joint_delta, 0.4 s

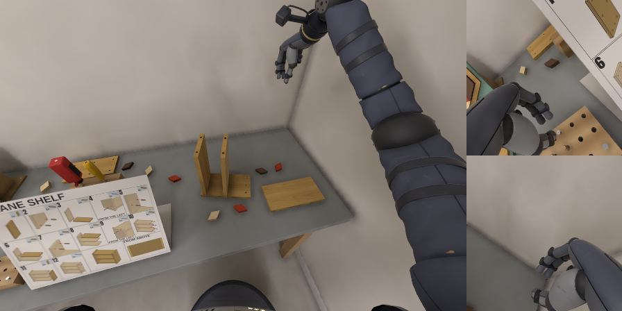R joints 87 22 -45 66 53 -92 16, 697 -168 444, 0 0 -100, 97 25 0, 21, tips 15 29 125, 24 64 125, 6 65 126, -10 40 66, -22 39 60. L joints 84 111 -119 69 147 -35 -68, 244 747 109, 1 0 -100, -99 -14 -1, 16, tips 15 -31 124, 23 -62 125, 6 -62 125, -10 -41 66, -21 -39 59. Torso joints 779. Base. Head 0 47. Camera 130 0 670, 68 0 -73, 0 -100 0

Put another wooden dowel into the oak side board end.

R497501500501499502500501t500500500i500500500m500500500r500500500l500500500 L624531395477468502476499t501500500i500501500m500500500r500500500l500500499 T502 B500500500
